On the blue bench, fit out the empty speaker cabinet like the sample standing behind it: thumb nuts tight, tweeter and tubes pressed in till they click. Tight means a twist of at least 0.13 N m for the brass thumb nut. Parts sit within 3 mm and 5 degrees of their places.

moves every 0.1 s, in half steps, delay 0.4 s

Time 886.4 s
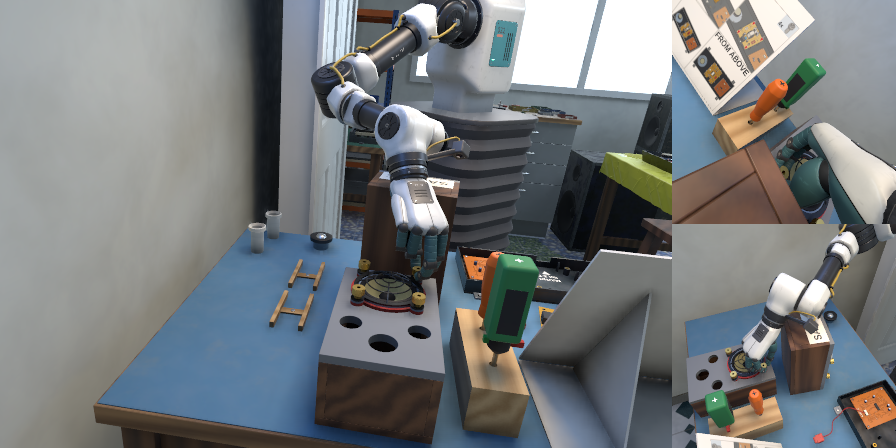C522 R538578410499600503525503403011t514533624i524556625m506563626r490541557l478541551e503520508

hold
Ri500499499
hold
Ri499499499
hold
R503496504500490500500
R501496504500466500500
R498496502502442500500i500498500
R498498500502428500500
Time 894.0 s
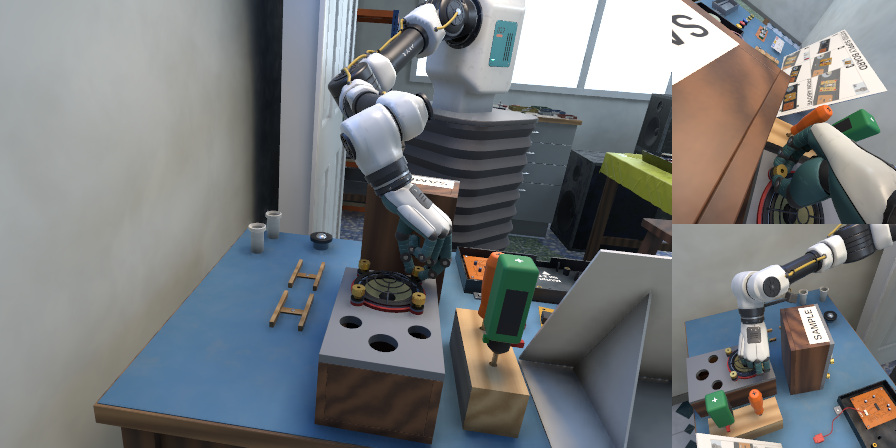C522 R537578410497600502590504458008t515536623i523558625m506559624r490540562l479540556e512520496

R500494500500576500500t512523491i498490496
R500494500500564500500t514522492i499493497r500501498
R498494500498538500500t516520493i498494498r499501499l500501499
R498494500498516502500t518519493i499497498m498487494
Rt519517494i498497499r499501499
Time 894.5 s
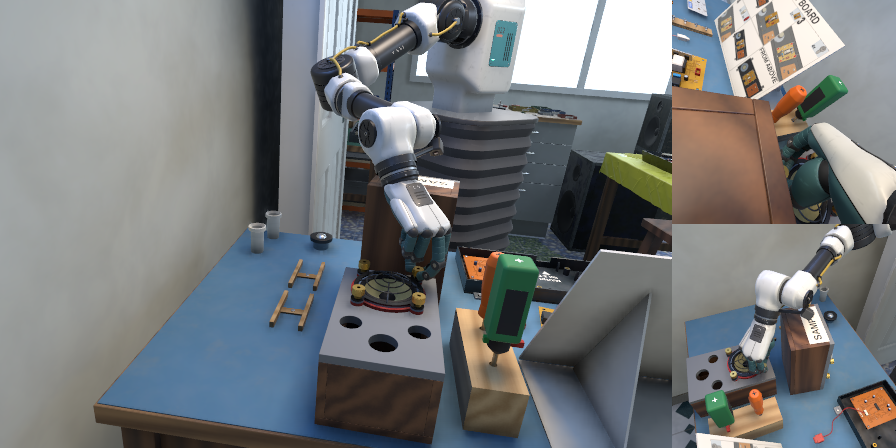C522 R538578410498600503552504415006t507537622i523555624m507561625r490540558l479540552e502517505

Rt519516495m498486494r500502499
Rt513512496m500493497r500501499
Rt504505499i499496499m500499500r500500501
R505496505502498500500t498499500i500499499m501503501r500499501
Rt499497499i500501499m500505500
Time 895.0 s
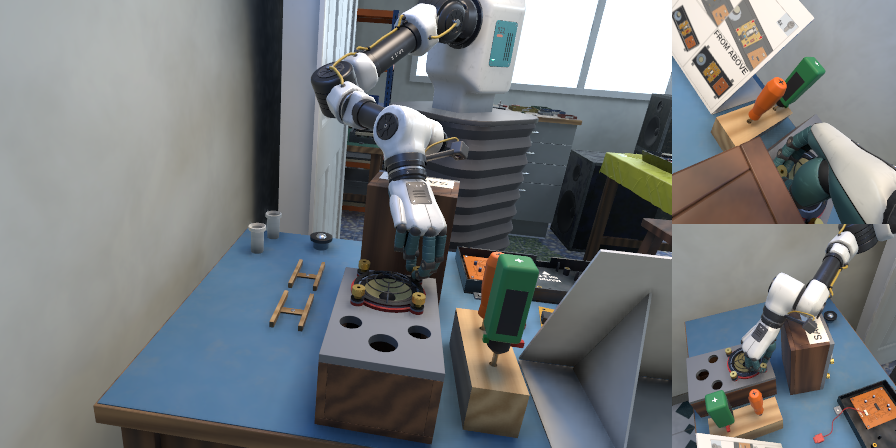C522 R537578410499600503525503403005t508537622i524557625m506558624r490542556l478542551e503520507

Rt500496500i500503499m500505500
hold
R502496502500496500500
R500498502500474500500m500501500
R500498502500448500500
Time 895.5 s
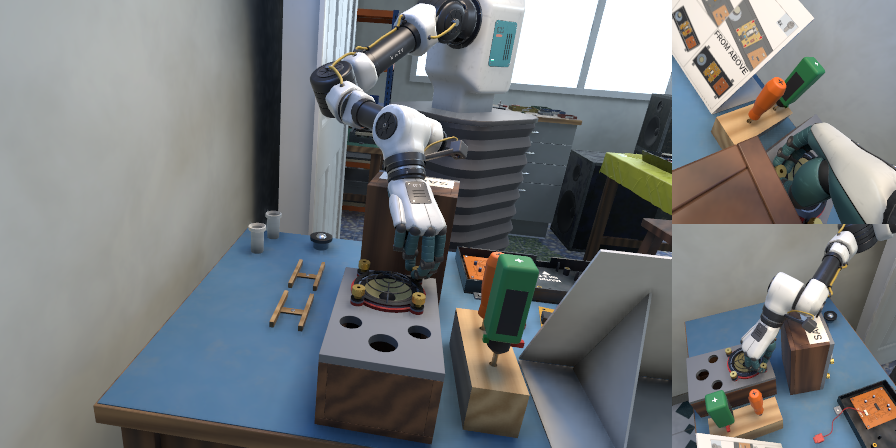C522 R538578410499600503526503404009t507535623i524559625m506559625r490542557l478542551e502520507

R498498500500430502500
R500496500500426500500
R500494500500426500500m500499500l500500501
R502496502500422500500
R502496502500418500500
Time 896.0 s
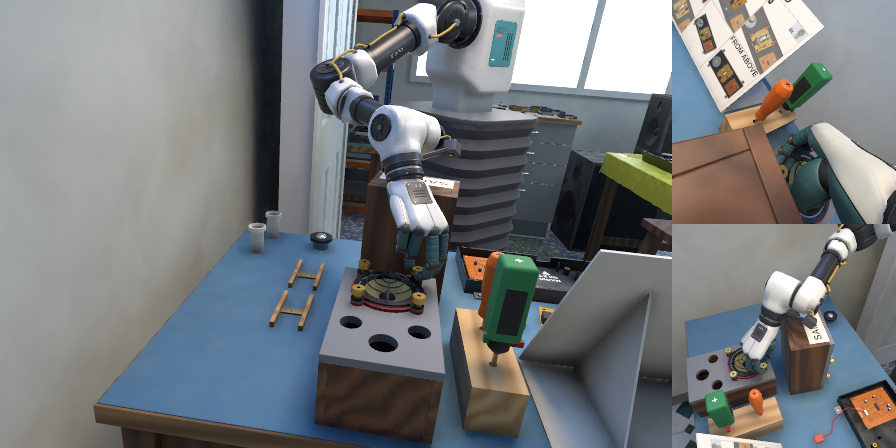C522 R538578410499600503541504409015t508532623i524562624m506563624r490542557l478542551e502518506

R505496503500424500500
R505494503500450500500
R503496504500478500500t502499500r500499502l501499501
Rt504498501i500501501m500501501l500500503
Rt505498502r500499506l501498505
